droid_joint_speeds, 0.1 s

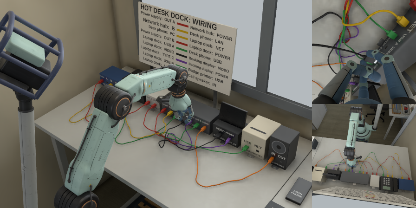R joints 0 18 74 0 66 1, 587 0 84, 12 -1 -99, 99 -1 12, 25, tips 0 28 102, 16 6 149, -15 6 149. Torso joints 41. Base. Camera -504 -884 1179, 59 56 -58, 65 -76 -7

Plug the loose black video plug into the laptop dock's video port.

[0.01, 0.05, -0.08, 0.01, 0.00, -0.05, 0.93, 0.000, 0.000, 0.000, 0.000, 0.000, 0.000, 0.000, 0.000, 0.000, 0.000, 0.000, 0.000, 0.00]
